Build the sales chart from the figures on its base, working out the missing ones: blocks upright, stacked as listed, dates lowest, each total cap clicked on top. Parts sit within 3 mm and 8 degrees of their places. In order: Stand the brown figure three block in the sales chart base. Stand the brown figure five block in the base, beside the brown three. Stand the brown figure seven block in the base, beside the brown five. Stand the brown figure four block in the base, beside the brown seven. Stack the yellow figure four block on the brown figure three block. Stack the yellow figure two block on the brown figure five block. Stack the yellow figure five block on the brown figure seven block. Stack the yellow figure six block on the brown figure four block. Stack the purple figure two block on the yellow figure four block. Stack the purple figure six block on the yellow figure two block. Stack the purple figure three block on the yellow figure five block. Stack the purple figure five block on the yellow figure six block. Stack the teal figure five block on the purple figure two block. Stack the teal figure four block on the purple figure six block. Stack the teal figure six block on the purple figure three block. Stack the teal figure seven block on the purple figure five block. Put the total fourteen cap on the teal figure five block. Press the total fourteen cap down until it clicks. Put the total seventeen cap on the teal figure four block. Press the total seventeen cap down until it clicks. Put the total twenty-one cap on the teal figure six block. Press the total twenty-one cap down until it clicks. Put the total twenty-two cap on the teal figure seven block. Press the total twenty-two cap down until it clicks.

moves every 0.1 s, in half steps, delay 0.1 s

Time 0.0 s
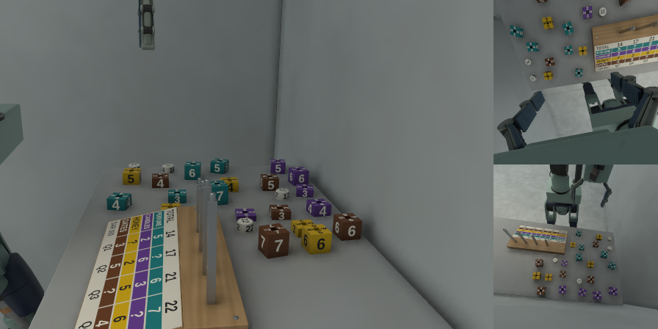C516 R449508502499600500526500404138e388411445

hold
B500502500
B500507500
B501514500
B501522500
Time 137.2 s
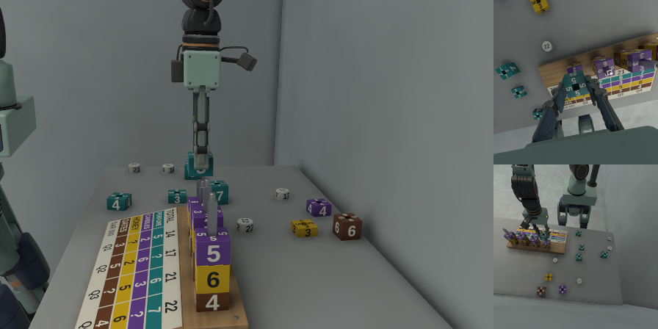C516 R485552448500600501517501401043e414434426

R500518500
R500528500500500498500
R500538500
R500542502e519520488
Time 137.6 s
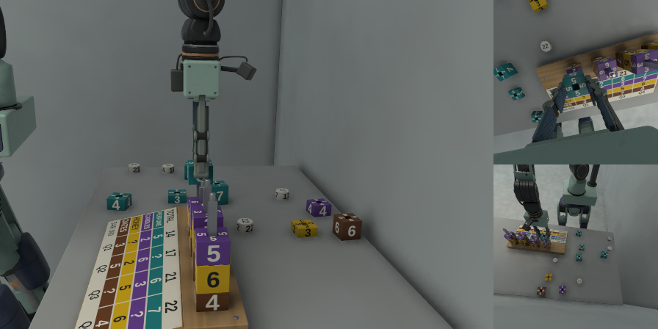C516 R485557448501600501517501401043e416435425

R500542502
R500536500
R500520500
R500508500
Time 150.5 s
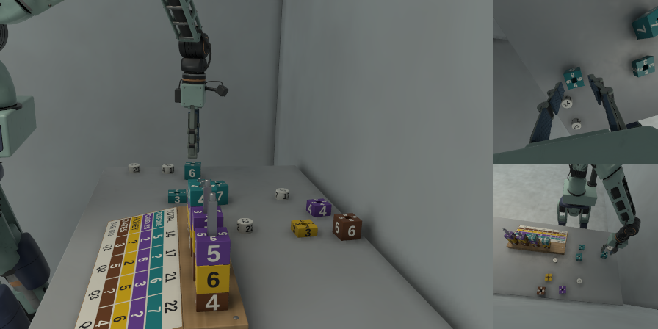C516 R469577559499600500503500400058e447453493

hold
hold
hold
R498504500
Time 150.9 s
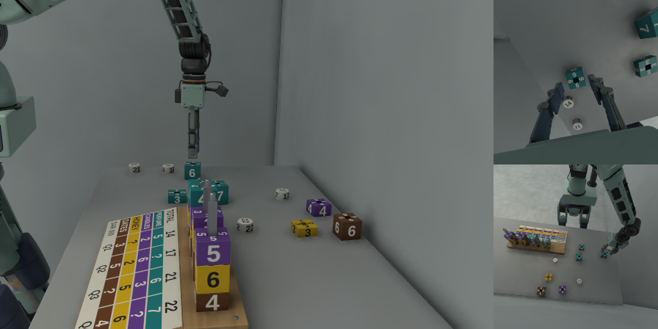C516 R469577559499600500503500400058e447453493

R498510500
R496526500500502500500
R498538500
R498544500
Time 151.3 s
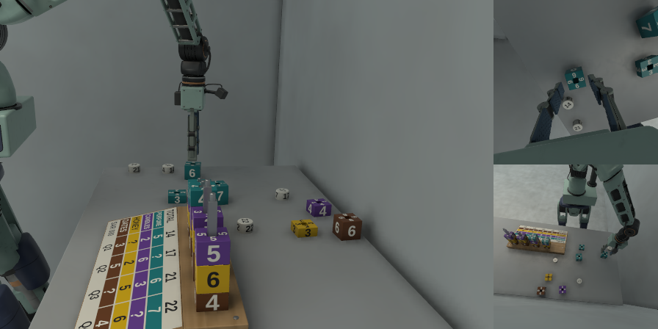C516 R468580559499600500502500400058e448454494

R500542500500500500474
R500528502
R500514500
hold
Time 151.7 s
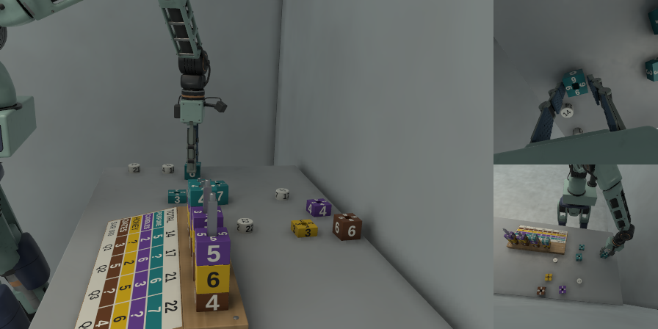C516 R468589559499600500502500400044e450459497

hold
hold
hold
R500498500
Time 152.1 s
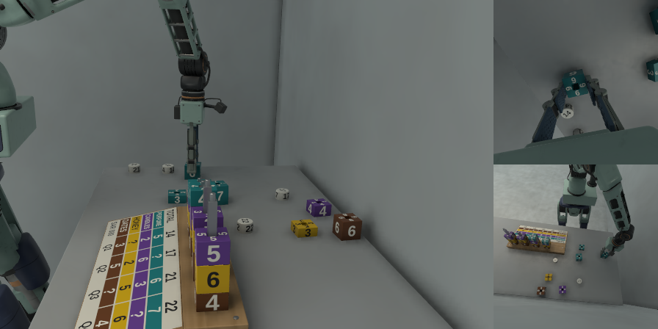C516 R468589559499600500502500400043e450459497

R502492496
R503476488
R504460476
R506448451500498500500e489458449
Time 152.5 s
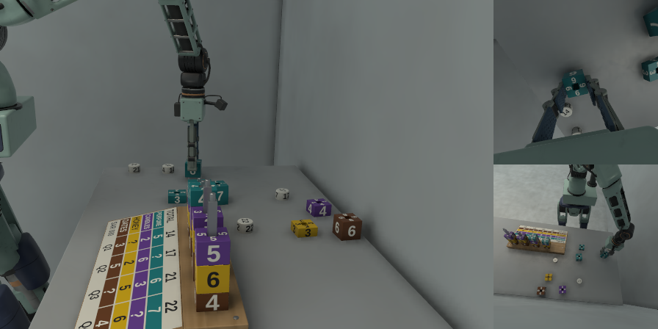C516 R468584556499600501502501400043e448455493

R512442429e486452429
R514444410500498500500
R513450402500496502500
R515456396
